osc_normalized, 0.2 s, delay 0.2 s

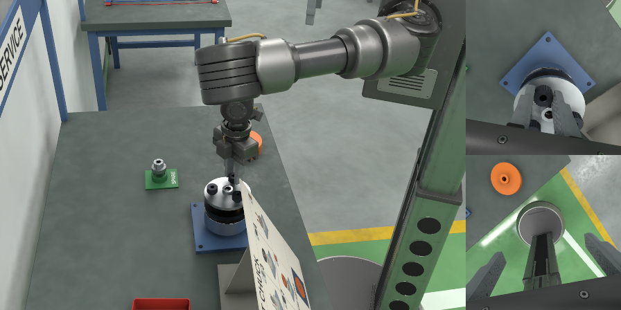R 300 -100 411, 0 0 -100, 0 -100 0, 110. L 388 312 142, 0 0 -100, -84 54 0, 25. Base. Camera 130 1256 957, 21 -76 -61, -96 -29 3

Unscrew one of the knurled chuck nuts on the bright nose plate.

[0.000, 0.000, 0.000, 0.000, 0.000, 0.000, -1.00, 0.000, 0.000, 0.000, -0.001, 0.001, 0.713, 0.69, 0.000, 0.000, 0.000]
